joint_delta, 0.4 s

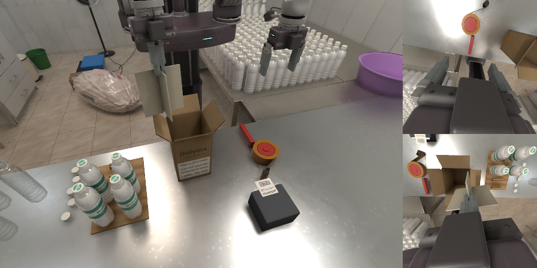R joints -4 13 15 104 -1 39 -7, 462 -160 449, 16 0 -99, 20 -98 3, 2. L joints 4 26 8 106 0 40 -4, 450 214 391, 0 0 -100, 0 -100 0, 94. Torso joints 973. Base. Camera 952 -189 690, -68 19 -71, 28 96 -1

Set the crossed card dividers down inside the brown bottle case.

R415593505427490513709498 L500500500500501500500500 B500500500
